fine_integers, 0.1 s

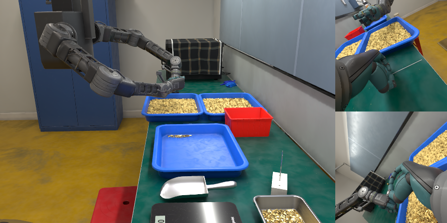R 530 128 158, -19 98 1, 98 19 0, 0, tips 19 38 107, 21 52 108, 7 45 63, -10 43 56. L 484 307 10, -16 -5 -99, -25 97 -1, 5, tips 18 -33 106, 18 -62 108, 6 -44 74, -10 -40 66. Base. Camera 676 -1495 488, -12 95 -31, 99 11 -2
52952,12784,15782,-10565,-12890,-10696,0,1857,3791,10663,2147,5177,10786,661,4515,6254,-997,4342,5584,48406,30723,1028,3664,-29501,432,478,1770,-3289,10616,1816,-6165,10801,607,-4370,7422,-994,-4029,6585,0,0,0

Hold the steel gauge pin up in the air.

52967,12771,15790,-10562,-12895,-10704,0,2005,4480,10326,2078,4605,10441,664,4518,6246,-994,4267,5565,48246,30470,628,3651,-29504,433,485,1773,-3282,10617,1767,-6174,10734,624,-4364,7387,-991,-4018,6574,-1,10,0
